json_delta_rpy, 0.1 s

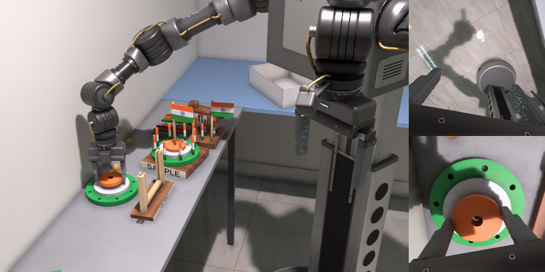R 541 -440 56, 0 0 -100, -82 57 0, 75. L 495 394 506, 0 0 -100, 0 -100 0, 110. Base. Camera 1019 827 908, -49 -73 -47, -83 56 -2

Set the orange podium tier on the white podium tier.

{"right": {"position": {"x": 0.2, "y": 0.0, "z": -1.9}, "grip": 0.66}}
